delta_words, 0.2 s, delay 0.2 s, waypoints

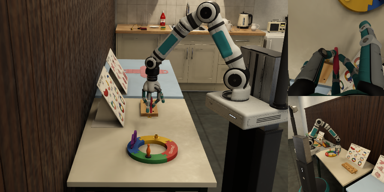R 57 712 1828, 0 100 0, -85 0 52, 9, tips 0 -11 146, 92 -30 144, 7 10 146, -8 10 146, -89 -29 145. Base. Camera 1661, 1 34 94, 100 -2 0

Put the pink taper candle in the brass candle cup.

R right 18 down 7 near 123 ccw 3 close 9t500515490i500500500m492488492r508489492l500500500 B500500500
